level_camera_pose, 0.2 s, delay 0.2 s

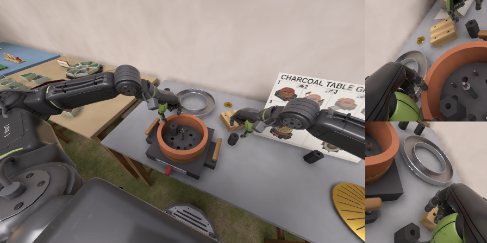R 233 410 322, -4 100 5, -42 -6 91, 34, tips 15 13 125, 15 80 125, 6 44 74, -10 40 66, -21 39 59. L -45 365 357, 5 100 1, -81 5 -58, 32, tips 15 -14 124, 15 -79 126, 6 -44 73, -10 -40 61, -22 -40 56. Base. Head 23 48. Camera 516, 0 74 67, 100 0 0
R558602330496600505458494591034t500500500i500500500m500500500r500500500l500500500 L489591339505600501419505442032t500500500i500500500m500500500r500500500l500500500 B500500500 E500500

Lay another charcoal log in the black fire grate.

R560605331497600505459494591034t500499500r499500500 L480589362505600501415505448033r500500503l500501504 E499500
